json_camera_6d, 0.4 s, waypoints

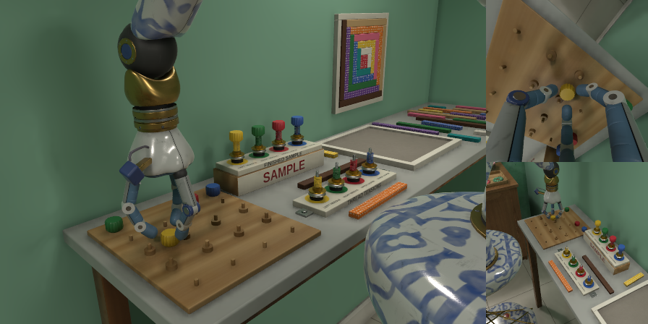R -109 93 598, 5 95 32, -75 -17 63, 34, tips 0 -25 147, 22 13 146, -22 13 146. Base. Camera 314, -4 -95 -32
{"arm": {"position": [-0.109, 0.093, 0.598], "rotation": [-0.654, 0.272, -0.706, -0.755, -0.174, 0.632], "gripper": 0.034, "thumb": [0.000, -0.025, 0.147], "index": [0.022, 0.013, 0.146], "middle": [-0.022, 0.013, 0.146]}, "base": [0.000, 0.000, 0.000]}

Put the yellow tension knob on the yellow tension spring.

{"arm": {"position": [-0.109, 0.104, 0.602], "rotation": [-0.654, 0.272, -0.706, -0.755, -0.174, 0.632], "gripper": 0.020, "thumb": [0.000, -0.015, 0.147], "index": [0.014, 0.009, 0.146], "middle": [-0.014, 0.009, 0.146]}, "base": [0.000, 0.000, 0.000]}
